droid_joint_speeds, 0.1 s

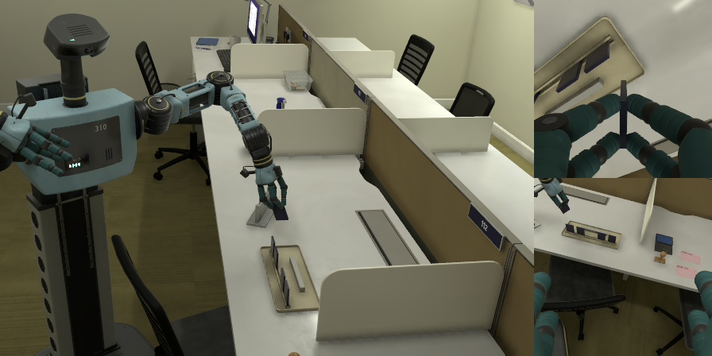R joints 60 61 -9 119 -67 89 -106, 401 -182 1258, 36 74 -57, 93 -33 16, 112, tips 19 -66 131, 19 66 131, -19 66 131, -19 -66 131. L joints 64 107 -76 125 72 -67 -41, 375 480 928, 27 21 -94, -41 91 9, 1, tips 19 9 131, 19 -8 131, -19 -8 131, -19 9 131. Torso joints 687. Base. Camera 1592 -606 1790, -69 59 -43, 64 77 4

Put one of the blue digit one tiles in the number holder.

[-0.01, 0.00, 0.00, 0.00, 0.00, 0.00, -0.01, 0.00, 0.000, 0.000, 0.000, 0.000, 0.000, 0.000, 0.000, 0.000, 0.000, 0.000, 0.000, 0.000, 0.17, 0.64, -0.34, 0.06, 0.09, 0.11, 0.84, 1.00, 0.000, 0.000, 0.000, 0.000, 0.000, 0.000, 0.000, 0.000, 0.000, 0.000, 0.000, 0.000, 0.002, 0.000, 0.000, 0.00]
